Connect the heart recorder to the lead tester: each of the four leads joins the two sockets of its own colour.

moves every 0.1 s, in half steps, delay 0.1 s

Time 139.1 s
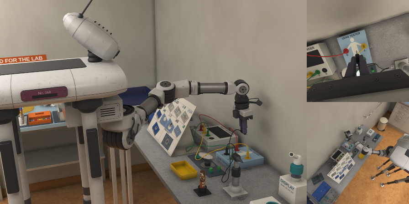C517 R607665660508600501517500401011e513610646

R466496547501558527500
R466498547504558527500
R464498548506556526500
R464500548509556526500
R463502550512556526500
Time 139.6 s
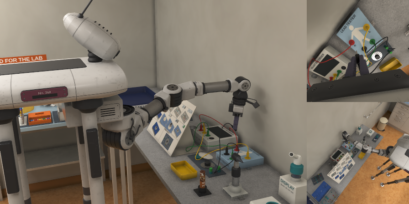C517 R598664672486599505469500405011e521612641

R463502550514558527500
R464502551516558524500
R466504552517556523500
R466506555520554520500
R468508554523554519500
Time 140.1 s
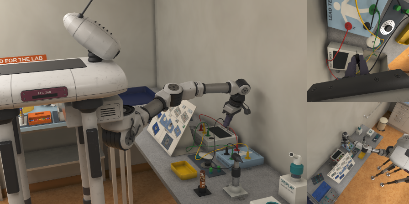C517 R590665684474593525431501428011e519610643

R468508554525554516500
R468512554528554516500
R465520557532552514500
R465534554535548511500e437488531
R467550545532538509500e446514533
